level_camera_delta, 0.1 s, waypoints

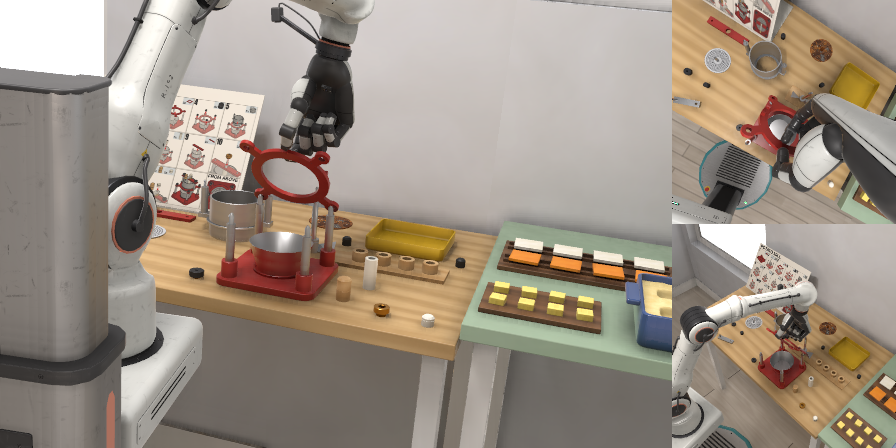R -61 356 1525, -34 74 -58, 17 66 74, 2, tips 25 50 154, 26 83 159, 9 64 89, -15 61 80, -29 55 76. Base. Camera 596, 2 30 95, 100 -8 0

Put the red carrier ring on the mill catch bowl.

R499503495506500498498t502517493i504479485m500500500r500501499l501500501 B500501500
